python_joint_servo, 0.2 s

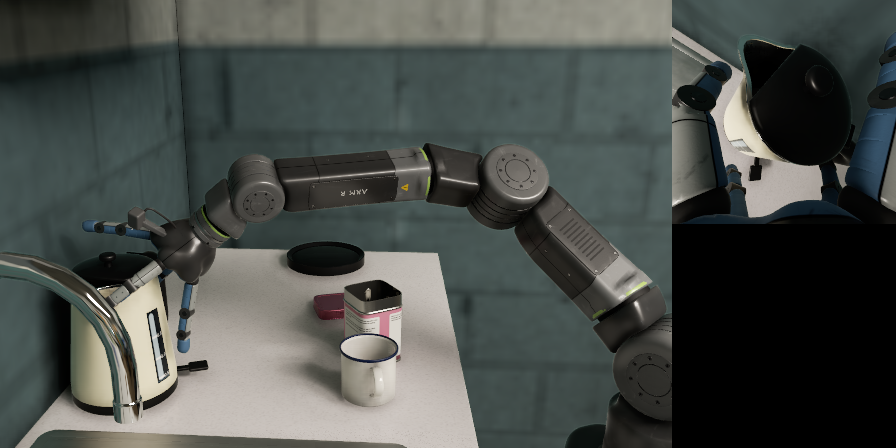R joints -160 -48 -113 69 115 -42 -52, 746 228 163, 71 27 -65, 26 -96 -12, 147, tips 0 -82 147, 115 0 129, 0 81 147, -111 0 133. Camera 65 935 555, 42 -86 -29, -90 -44 0
arm.servo_j([-2.795, -0.842, -1.969, 1.207, 2.004, -0.732, -0.913])
arm.gripper.move(0.147)
arm.move_thumb(0.000, -0.082, 0.147)
arm.move_index(0.115, 0.000, 0.129)
arm.move_middle(0.000, 0.081, 0.147)
arm.move_ring(-0.111, 0.000, 0.133)

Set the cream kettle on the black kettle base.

arm.servo_j([-2.835, -0.880, -1.983, 1.153, 1.985, -0.736, -0.925])
arm.gripper.move(0.148)
arm.move_middle(0.000, 0.082, 0.147)
arm.move_ring(-0.113, 0.000, 0.130)
